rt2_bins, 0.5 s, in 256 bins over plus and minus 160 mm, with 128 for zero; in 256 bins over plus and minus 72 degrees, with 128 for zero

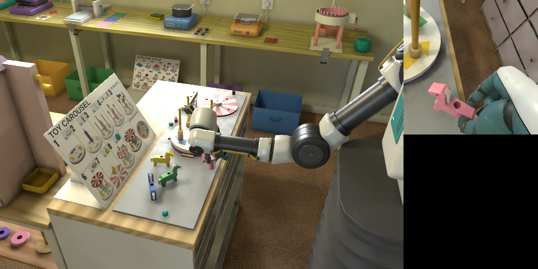R 509 -252 871, 22 5 -98, -61 -78 -17, 5, tips 16 32 124, 16 59 126, 6 45 62, -10 43 56, -22 42 51. Base. Camera 269 665 1652, 24 -78 -58, -96 -29 0

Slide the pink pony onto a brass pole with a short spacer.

0 128 129 128 128 128 128 255 128 128 128 128 128 128 128 128 128 128 128 128 128 128 128 122 99 135
